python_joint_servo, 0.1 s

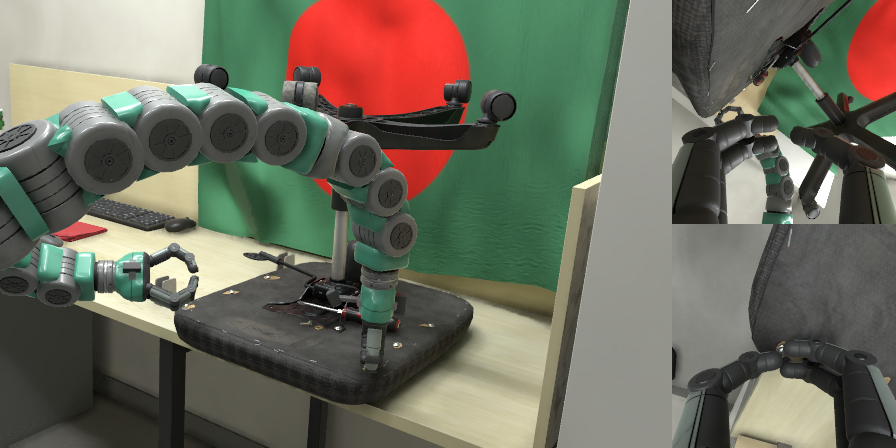R joints 21 20 8 12 -8 24 -52, 654 -591 68, 0 1 -100, 95 32 0, 0, tips 0 -10 128, 12 8 130, -12 3 128. L joints -9 17 -30 29 6 -30 -100, 680 -235 152, 58 -82 1, 58 42 70, 11, tips 0 15 130, 12 -13 131, -12 -14 131. Camera -406 -931 591, 90 36 -25, 38 -92 7
right.servo_j([0.369, 0.347, 0.144, 0.205, -0.145, 0.423, -0.901])
right.gripper.move(0.000)
right.move_thumb(0.000, -0.010, 0.128)
right.move_index(0.012, 0.008, 0.130)
right.move_middle(-0.012, 0.003, 0.128)
left.servo_j([-0.158, 0.291, -0.519, 0.512, 0.102, -0.529, -1.754])
left.gripper.move(0.011)
left.move_thumb(0.000, 0.015, 0.130)
left.move_index(0.012, -0.013, 0.131)
left.move_middle(-0.012, -0.014, 0.131)

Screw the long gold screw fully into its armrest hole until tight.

right.servo_j([0.345, 0.346, 0.164, 0.206, -0.173, 0.422, -0.352])
right.move_thumb(0.000, -0.010, 0.129)
right.move_index(0.012, 0.005, 0.129)
right.move_middle(-0.012, 0.005, 0.129)
left.move_index(0.012, -0.014, 0.131)
